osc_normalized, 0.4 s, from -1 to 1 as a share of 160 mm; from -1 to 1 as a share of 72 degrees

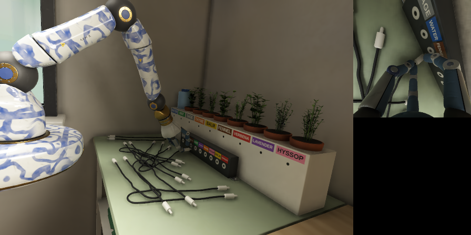R 632 99 30, 55 8 -83, 48 -84 24, 16, tips 0 -3 148, 31 18 147, -6 8 149. Base. Camera 214 -677 321, 44 88 -17, 90 -43 8

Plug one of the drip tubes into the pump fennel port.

[-0.053, -0.001, 0.081, -0.015, -0.048, -0.167, 0.77, 0.000, 0.000, 0.000, 0.000, 0.000, 0.000, 0.000, 0.000, 0.000, 0.000, 0.000, 0.000]
